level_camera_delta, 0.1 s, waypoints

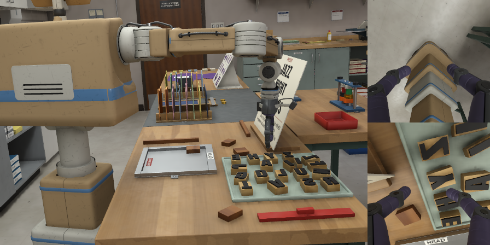R 266 397 1249, -1 100 0, -32 0 -95, 55, tips 0 -37 146, 0 35 146. L -601 349 1569, -1 100 1, 85 0 53, 56, tips 0 37 146, 0 -36 147. Base. Camera 467, -1 25 97, 100 6 0

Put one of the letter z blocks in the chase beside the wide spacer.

R527501488500485498501t500501500i500500500 L499500500500500500501t500500500i500500500 B500500500
